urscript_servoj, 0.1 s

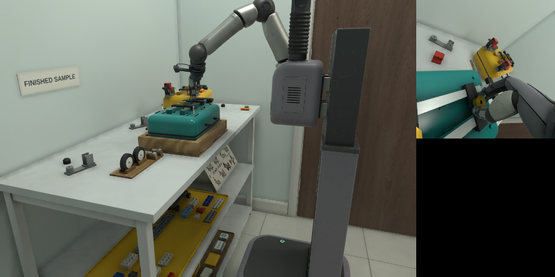R joints 158 -4 29 106 -51 -63 118, 465 -67 926, 0 1 -100, 48 -88 -1, 18, tips 13 22 105, 19 53 106, 5 52 105, -9 36 47. Torso joints 637. Base. Camera -39 1100 1153, 34 -89 -31, -94 -35 -1
servoj([2.7584, -0.0708, 0.5043, 1.8576, -0.8829, -1.1025, 2.0602])
rq_move(199)
set_thumb([0.013, 0.022, 0.105])
set_index([0.019, 0.053, 0.106])
set_middle([0.005, 0.052, 0.105])
set_ring([-0.009, 0.036, 0.047])
set_torso([0.637])
set_base([0.000, 0.000, 0.0000])

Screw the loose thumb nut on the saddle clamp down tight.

servoj([2.6188, -0.2009, 0.4203, 1.5655, -0.5780, -1.4405, 2.3501])
rq_move(246)
set_thumb([0.016, 0.033, 0.102])
set_index([0.019, 0.047, 0.104])
set_middle([0.005, 0.051, 0.104])
set_base([0.000, 0.000, -0.0002])
